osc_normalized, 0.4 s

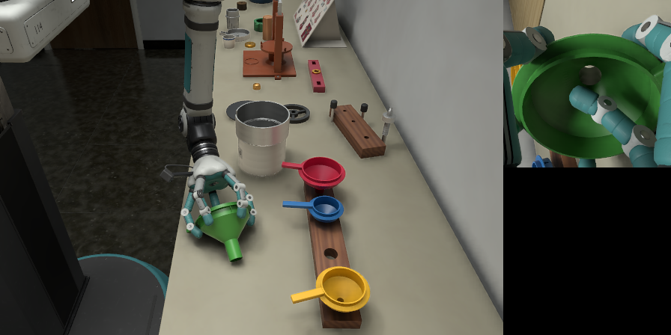R 465 -128 803, 27 -85 -45, 46 53 -71, 66, tips 0 -54 146, 52 -16 146, -4 -5 133, -36 50 147, -52 -17 147. Base. Camera 526 -740 1413, 0 80 -61, 100 0 0

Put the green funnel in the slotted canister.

[0.001, 0.005, 0.261, -0.018, 0.094, -0.041, 0.37, 0.000, 0.000, 0.000, 0.000, 0.000, 0.000, 0.000, 0.000, 0.000, 0.000, 0.000, 0.000, 0.000, 0.000, 0.000, 0.000, 0.000, 0.000]
